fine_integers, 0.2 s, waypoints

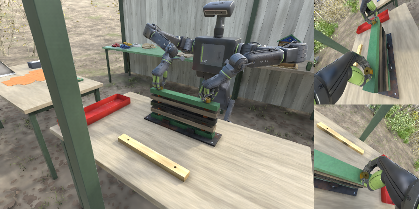R 509 -146 1015, 0 -1 -100, 99 -17 0, 18, tips 16 31 124, 24 64 125, 7 66 125, -10 40 59, -21 39 54. L 508 155 1015, 0 0 -100, -50 87 -1, 18, tips 15 -31 124, 24 -63 125, 5 -65 125, -10 -40 59, -21 -40 53. Base. Camera 1331 424 1399, -72 -52 -45, -59 81 0
50890,-14569,101547,24009,20179,-128,1841,1615,3129,12367,2361,6379,12523,661,6561,12508,-1000,4003,5941,-2127,3947,5400,50827,15487,101475,-8139,30340,-82,1823,1540,-3112,12358,2356,-6328,12507,524,-6541,12484,-956,-4011,5886,-2112,-3992,5343,0,0,0

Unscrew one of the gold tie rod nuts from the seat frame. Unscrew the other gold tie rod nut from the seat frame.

51057,-14782,101540,20698,23641,-217,342,1615,5029,11767,2261,5379,12223,561,5461,12108,-1000,4103,5641,-2127,4047,5200,50931,15502,101368,-12772,28665,53,397,1540,-4312,12058,2256,-5628,12307,624,-5941,12284,-958,-4112,5655,-2106,-4086,5203,-2,-2,-2
